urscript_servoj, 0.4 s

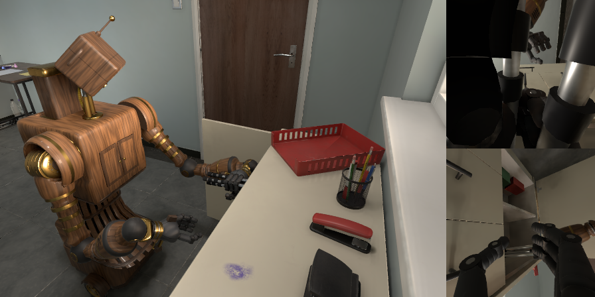R joints 11 6 121 53 -86 -127, 558 -90 169, 48 73 -48, -84 55 0, 39, tips 0 -29 145, 23 27 146, 0 27 147, -23 27 147. L joints 34 10 75 -77 95 102, 612 87 234, -6 -100 5, 12 -5 -99, 0, tips 0 10 141, 23 16 78, 0 15 78, -23 14 79. Torso joints 341. Camera 976 -704 911, -38 79 -48, 90 43 -1
servoj([0.2000, 0.1131, 2.1047, 0.9183, -1.4935, -2.2082]) # right
rq_move(177) # right
set_thumb([0.000, -0.029, 0.145]) # right
set_index([0.023, 0.027, 0.146]) # right
set_middle([0.000, 0.027, 0.147]) # right
set_ring([-0.023, 0.027, 0.147]) # right
servoj([0.5916, 0.1739, 1.3007, -1.3393, 1.6582, 1.7775]) # left
rq_move(255) # left
set_thumb([0.000, 0.010, 0.141]) # left
set_index([0.023, 0.016, 0.078]) # left
set_middle([0.000, 0.015, 0.078]) # left
set_ring([-0.023, 0.014, 0.079]) # left
set_torso([0.341])

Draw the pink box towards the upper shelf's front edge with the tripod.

servoj([0.1995, 0.1142, 2.1050, 0.9191, -1.4928, -2.2081]) # right
rq_move(178) # right
set_thumb([0.000, -0.030, 0.145]) # right
set_index([0.023, 0.028, 0.146]) # right
set_ring([-0.023, 0.027, 0.146]) # right
servoj([0.6128, 0.1667, 1.2612, -1.3350, 1.6492, 1.7414]) # left
set_thumb([0.000, -0.016, 0.131]) # left
set_index([0.023, -0.011, 0.020]) # left
set_middle([0.000, -0.012, 0.019]) # left
set_ring([-0.023, -0.014, 0.019]) # left
